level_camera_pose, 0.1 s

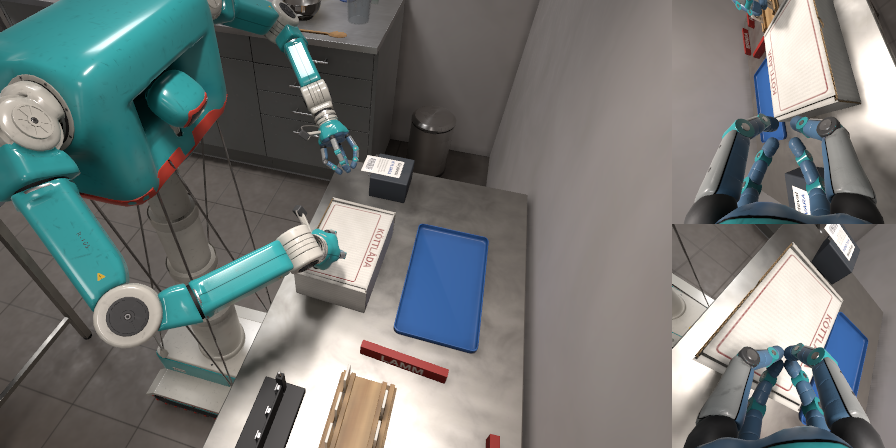R -10 768 638, 26 74 62, 91 2 -41, 6, tips 0 -10 123, 9 0 123, 0 10 123, -10 0 123. L 27 747 902, 37 53 -76, -90 39 -17, 22, tips 0 19 124, 17 0 124, 0 -17 123, -17 0 124. Base. Camera 915, 0 73 68, 100 0 0
R497692410526574562591502459006t500500500i500500500m500500500r500500500 L507687476537553424410539483022t500500500i500500500m500500500r500500500 B500500500

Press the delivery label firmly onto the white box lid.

R500692409526574562591502459005 L504689487546547424415547478047t500512500i513500500m500487500r487500500
